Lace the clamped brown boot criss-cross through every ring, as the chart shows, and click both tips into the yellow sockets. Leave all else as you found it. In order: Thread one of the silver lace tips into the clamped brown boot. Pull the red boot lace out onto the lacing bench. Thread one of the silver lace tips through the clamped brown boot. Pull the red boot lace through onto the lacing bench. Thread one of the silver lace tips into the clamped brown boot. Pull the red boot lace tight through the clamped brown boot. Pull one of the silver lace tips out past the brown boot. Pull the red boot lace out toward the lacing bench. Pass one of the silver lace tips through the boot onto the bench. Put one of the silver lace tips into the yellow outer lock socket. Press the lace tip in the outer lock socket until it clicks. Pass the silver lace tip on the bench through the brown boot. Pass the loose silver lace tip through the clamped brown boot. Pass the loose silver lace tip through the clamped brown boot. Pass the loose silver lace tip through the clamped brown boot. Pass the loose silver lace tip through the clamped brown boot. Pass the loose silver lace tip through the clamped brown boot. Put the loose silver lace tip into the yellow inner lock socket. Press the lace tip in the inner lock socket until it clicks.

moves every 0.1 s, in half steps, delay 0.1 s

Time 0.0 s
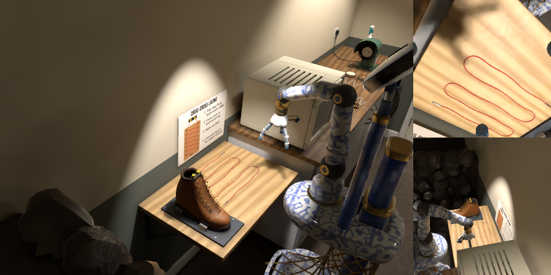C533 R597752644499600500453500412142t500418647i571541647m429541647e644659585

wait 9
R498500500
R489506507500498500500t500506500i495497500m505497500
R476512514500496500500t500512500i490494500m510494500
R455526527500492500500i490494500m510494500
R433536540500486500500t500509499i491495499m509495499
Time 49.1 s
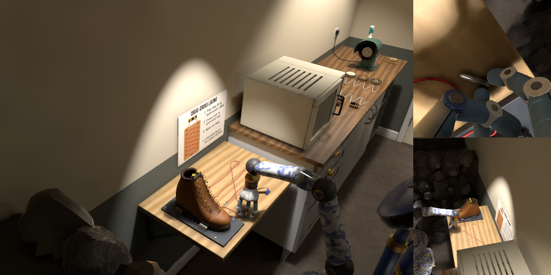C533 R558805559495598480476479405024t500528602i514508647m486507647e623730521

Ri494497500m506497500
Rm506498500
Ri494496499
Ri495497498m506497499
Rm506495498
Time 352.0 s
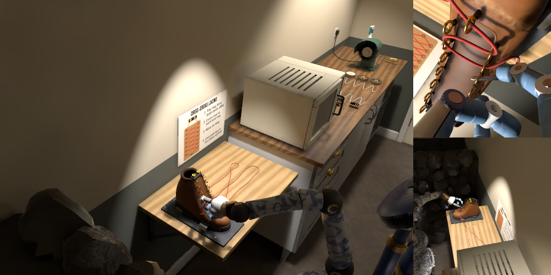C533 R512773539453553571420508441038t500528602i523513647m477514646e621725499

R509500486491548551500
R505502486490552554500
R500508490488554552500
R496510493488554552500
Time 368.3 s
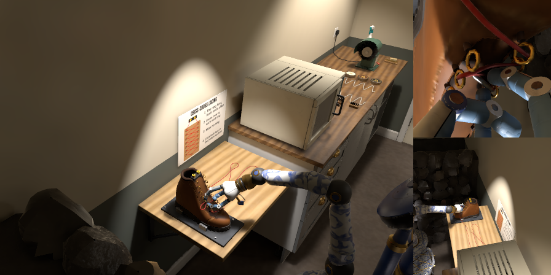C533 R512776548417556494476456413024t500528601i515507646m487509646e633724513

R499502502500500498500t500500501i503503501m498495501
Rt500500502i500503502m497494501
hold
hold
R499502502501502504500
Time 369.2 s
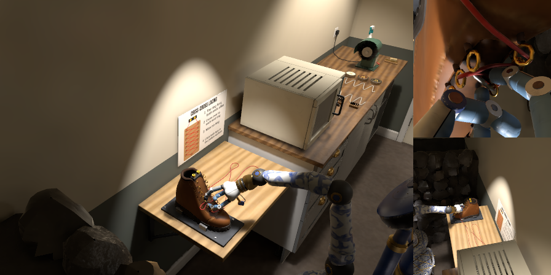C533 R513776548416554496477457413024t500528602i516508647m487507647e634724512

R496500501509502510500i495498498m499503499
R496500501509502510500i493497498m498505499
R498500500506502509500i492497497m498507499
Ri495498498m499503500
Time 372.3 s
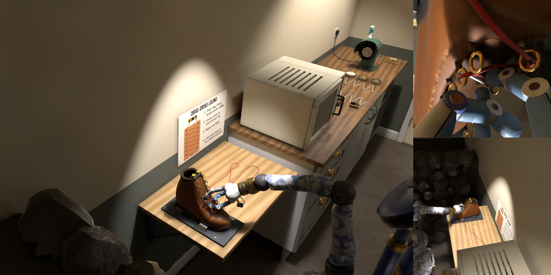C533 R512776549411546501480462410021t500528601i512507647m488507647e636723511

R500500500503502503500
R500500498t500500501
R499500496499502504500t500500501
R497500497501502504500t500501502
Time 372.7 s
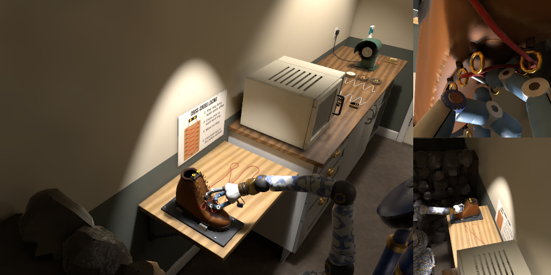C533 R512776549411545502479463410021t500528600i512507647m488507647e636723510

R498500499501504504500
Rt500500498
Rt500499498i500502501
Ri500503501
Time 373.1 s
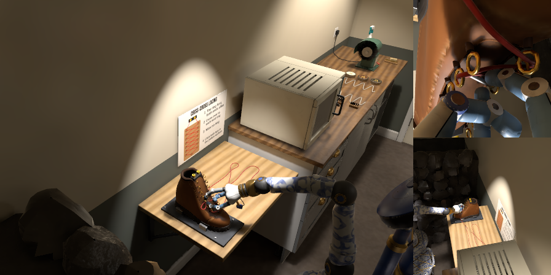C533 R512776548410543504478463410021t500528601i512506646m488507647e637723510

Rt500499499i500504501
Ri498502501m502499500
Rt500500501i496502500
Ri495502500
Rt500501502i495502500
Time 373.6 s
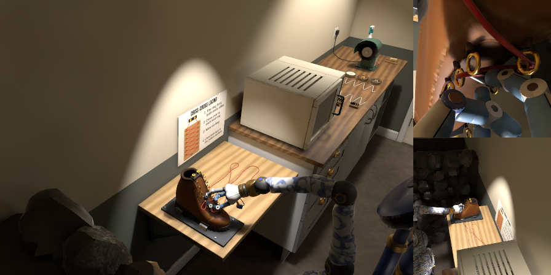C533 R512776548410543504478463410019t500527599i510506647m489506647e637723510

Rt500501502i497502500
Ri499501500
Rt500500498i501501499m502500500
Rt500499498i503501499m502499500
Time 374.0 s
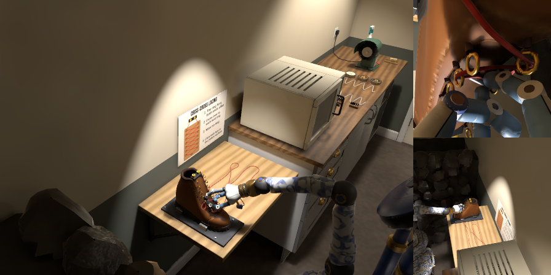C533 R512776548410543504478462410018t500528602i508506647m489506647e637723510

Ri506502500m503499500
Rt500499499i506502500
Ri506502501m502500499
Ri505502502m500500499
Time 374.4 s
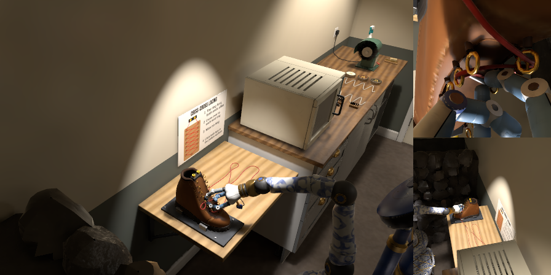C533 R512776548410543504478462410018t500527599i511506646m491505647e637723510

Rt500501501i501502502m498501499
Ri495501501m498501500
Rt500501502i492501500
Ri492502500m499500501
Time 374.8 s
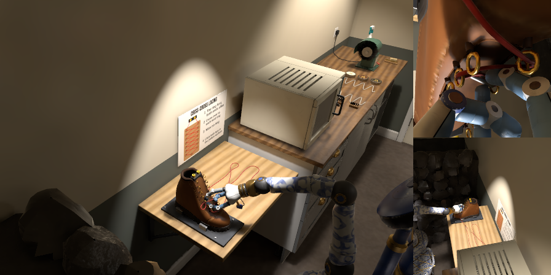C533 R512776548410543504478462410019t500528600i513506647m491506646e637723510

Rt500499499i492502500
R498500500t500499498i495502500
Ri498502499m501499500
R498500500i504504500m503499499
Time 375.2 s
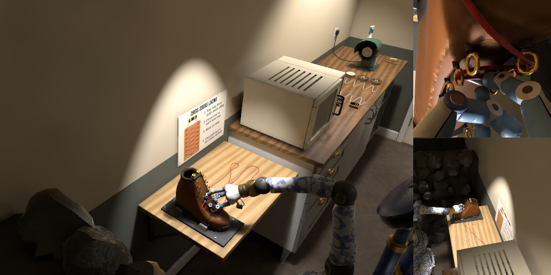C533 R512776548410543504478462410017t500527600i507506647m489506647e637723510

Ri505503500m504499499
Ri506502500m505499498
Rt500500501i506501500m505500498
hold
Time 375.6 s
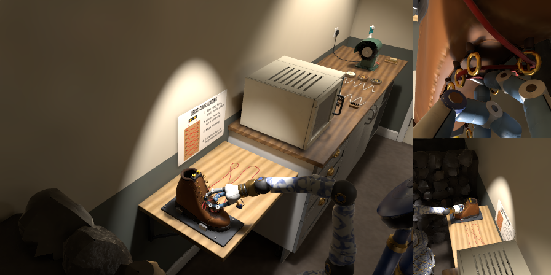C533 R512776549410543504478462410017t500527599i509506646m491505647e637723510

Rt500501502i499500501m497501501
Ri496500501m494501502
Rt500500498i493499500m492501502
Ri493500500m499499501
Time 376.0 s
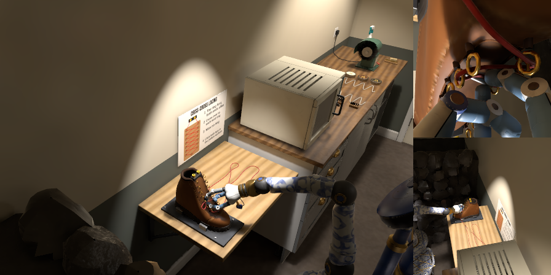C533 R512776548410543504478462410018t500528601i511505647m491506646e637723510

Rt500499498i493500500m504498500
Ri496500500m507498500
Ri499500499m507499499
Rt500500501i502501499m508498498
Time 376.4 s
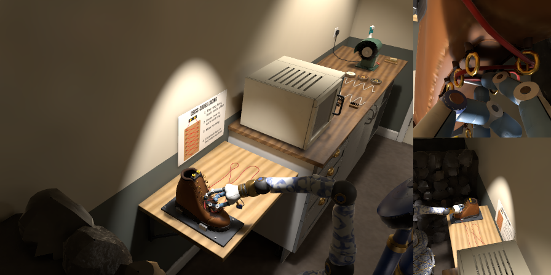C533 R512776548410543504478462410016t500527598i506504648m489506648e637723510

Ri505503500m510497496
Rt500501502i505503500m511495495
Rt500501502i505503500m510494494
Ri502503499m506495495
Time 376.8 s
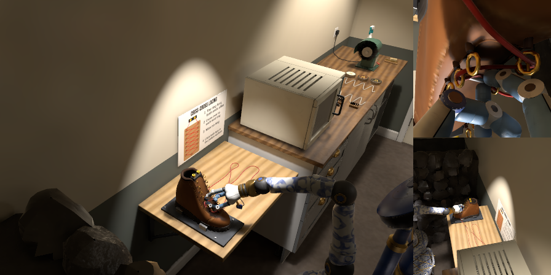C533 R512776548410543504478462410015t500527599i511505647m494505647e637723510

Rt500500498i499502499m499499499
Rt500499498i496501500m495502502
Rt500499498i493500500m495503503
Ri493500500m496503502
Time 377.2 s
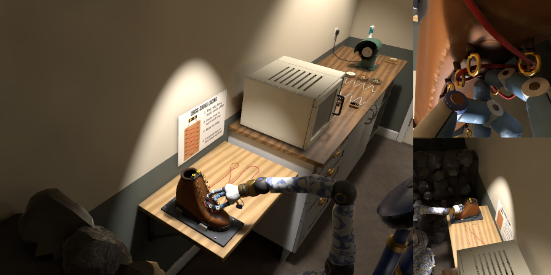C533 R512776549410543504478462410013t500528599i511506646m497501644e637723510

Ri493500500m498502501
Rt500500501i494500500
Ri496499499
Rt500501502i499499499
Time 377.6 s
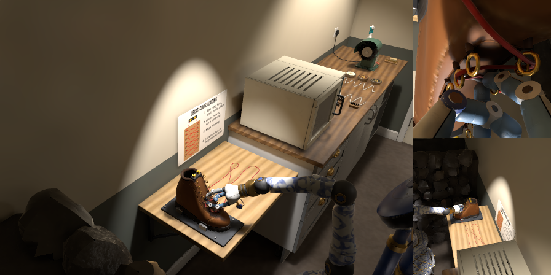C533 R512776548410543504478462410013t500527599i507505647m493504646e637723510

Rt500501502i503500499
Ri502501500m495503500
Rt500499499
Rt500499498i500502501
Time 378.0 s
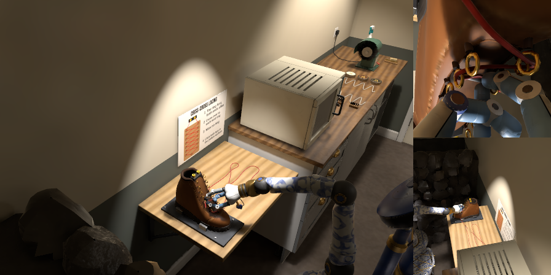C533 R512776548410543504478462410014t500528601i507504646m493504646e636723510

Rt500499498i500503502m499501500
Rm500499500
Rm501499500
Ri501501500
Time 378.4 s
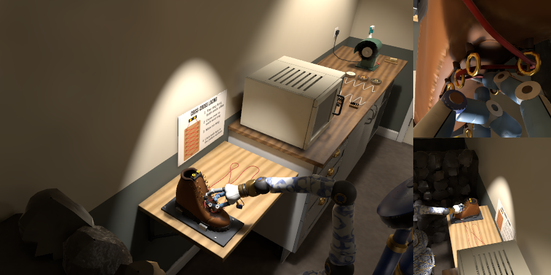C533 R512776548410543504478462410017t500527599i507505648m489506646e637723510

Rt500501501
hold
Rt500501502i502501500
Ri503501500
Rt500499499
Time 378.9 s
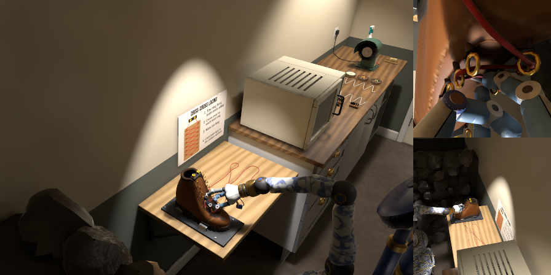C533 R512776548410543504478462410017t500528600i507505647m489506646e636723510

Rt500499498i504501500
Rt500499498i505502500
Ri506503501
R504498499i505504502
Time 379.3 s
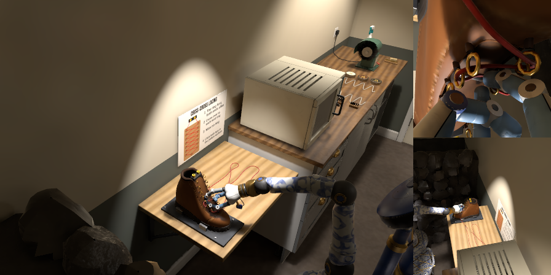C533 R512776548410543504478462410018t500527599i510505646m489506646e636723510

R509494496i503504502
R514488491t500500501i499504502
R513486487501502498500t500501502i495502501
R509488486506506492500t500501502i493501500
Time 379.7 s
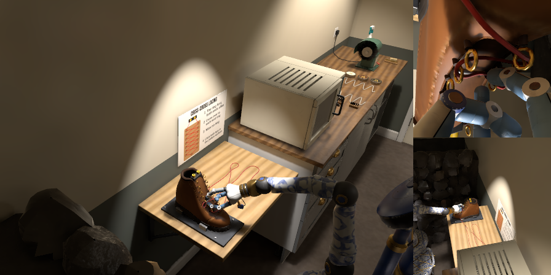C533 R514775548410543504478462410020t500527599i513507648m489506646e637722507

R504490481511510485500t500501502i491501498
R500494482514516480500i496498498
R496492482516518482500t500499498i501497499
R495492487515516486500t500499498i504498500
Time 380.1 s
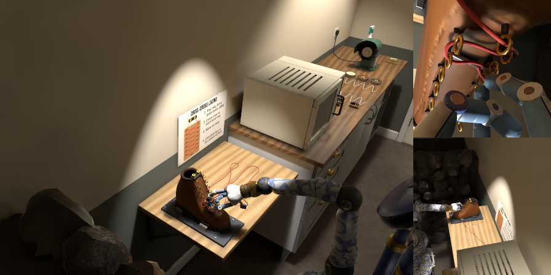C533 R515773544414550513469471409017t500528601i505508647m489506646e638721500

R498494492510512491500t500499498i504499500
R501496498
hold
Ri501500500
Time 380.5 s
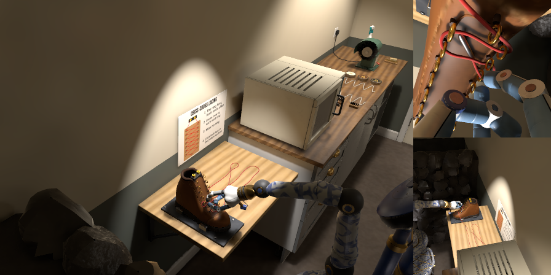C533 R514772542419554524460480410018t500527599i509506646m489506646e638721497

Rt500501501
Rt500501502i502501500m499501500
Rt500501502
hold
Rt500499498
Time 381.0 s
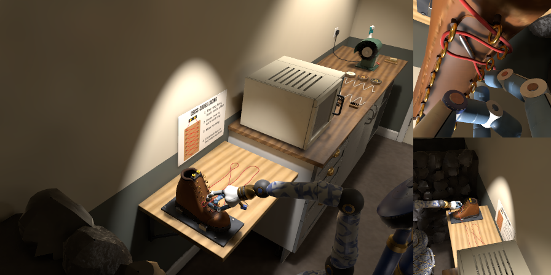C533 R514772543419554524460480410020t500528601i511506646m489506646e638721497

Rt500499498
Rt500499498
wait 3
Rt500500501
Rt500501502
Rt500501502
hold
R500500500501500498500t500499498
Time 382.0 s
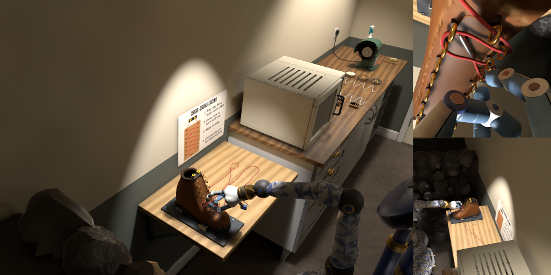C533 R515772543419554524460480410021t500528601i511507646m488506646e638721497

R498500499503504495500
R497500495504510493500
R494498491508516490500
R494496493514520489500
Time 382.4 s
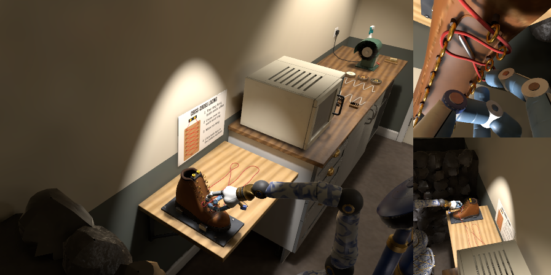C533 R514772542423557528456484412020t500527598i511507646m488507646e638721497

R492494494519528485500t500500501
R490494492523536482500t500501501
R486490491527538485500t500501502
R488490491528534487500t500501502
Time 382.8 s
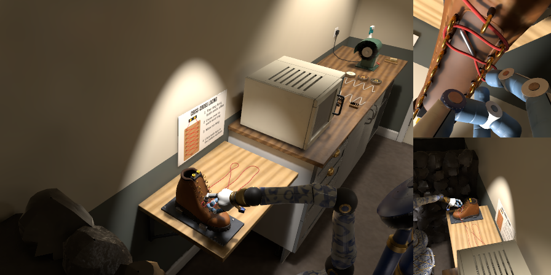C533 R513771541437559550438501422020t500527599i512507646m488507646e633721498

R488494494522528491500
R489500498515520494500t500499498
R486508503508510498500t500499498
R487510507504504499500t500499498
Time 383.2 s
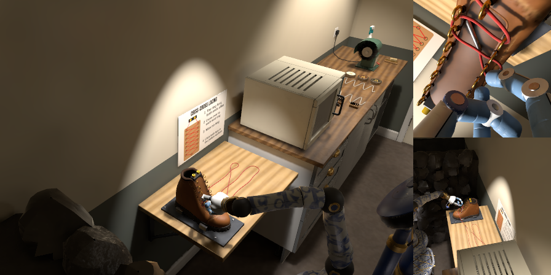C533 R511770540451554568426515434020t500528600i512507646m488507646e623724501

R488512511
R492508508
R493506504
R495504503t500501501
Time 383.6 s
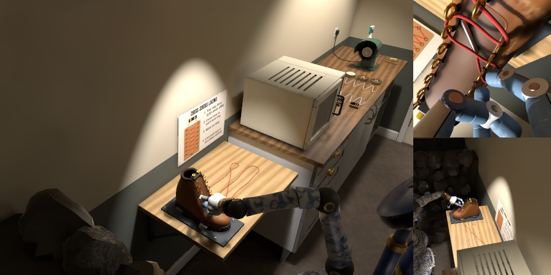C533 R508772542451554569425516435020t500527598i512507646m488507646e619726502

Rt500501502
hold
Ri501501501m500501501
Rt500499499i501502502m499501501
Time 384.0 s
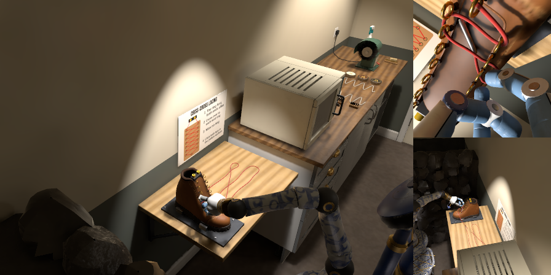C533 R508773542451554569425515435020t500528600i511506646m489507647e618726503

Rt500499498i502502502
Ri502503502m499501501
R499504502
R500504502i503504502
Rt500500501
Ri504504501
Rt500501502i505503501m500500499
Rt500501502i503501501m501500499
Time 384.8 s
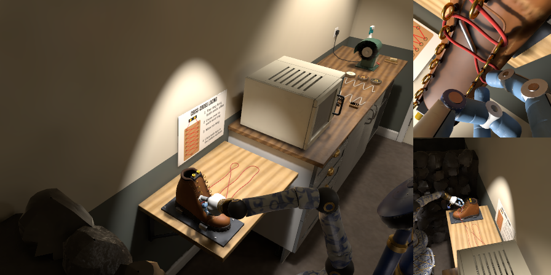C533 R508773542451554569425516435021t500527599i511507647m488507647e618726503

Rt500501502i494494498m509495496
hold
Rt500500498
Rt500499498i496497499
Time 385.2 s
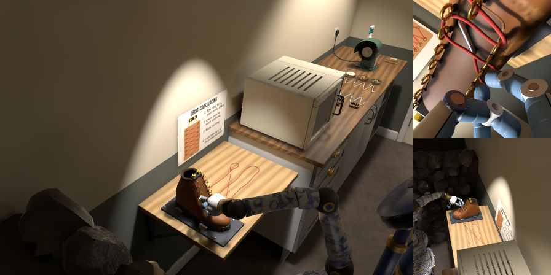C533 R508773542451554569425516435015t500528602i509505646m493504645e618726503

Rt500499498
Ri497498499
hold
Rt500500501
hold
Rt500501502
hold
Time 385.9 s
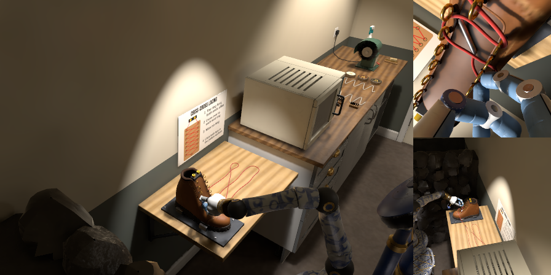C533 R508773542451554569425516435012t500527600i507503646m494502644e618726503

Rt500500498
Rt500499498
Rt500499498
R498500500
R497500497e496502509
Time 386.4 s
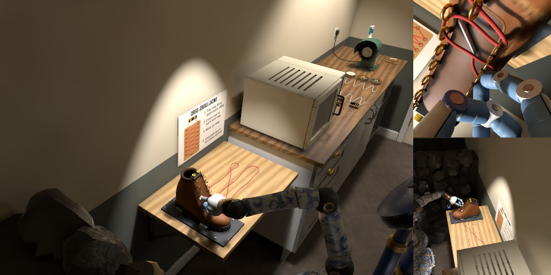C533 R508773542451554569425516435012t500527599i507503646m494502644e618726503

R495500495
R494498493t500500501i497499499
R496498491t500501502i497498499
R496498493
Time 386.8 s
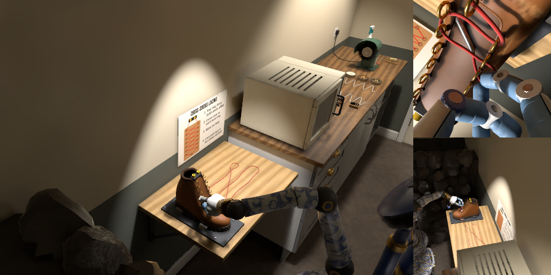C533 R507773541451554569425516435011t500527599i507502646m494502644e618726504

R497498495
Rt500499498
R500500500t500499498
Rt500499498
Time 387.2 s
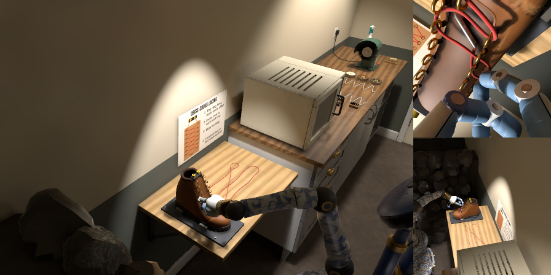C533 R506773540451554569425516435012t500528600i507501646m494502644e617727504

hold
hold
Rt500500501
hold
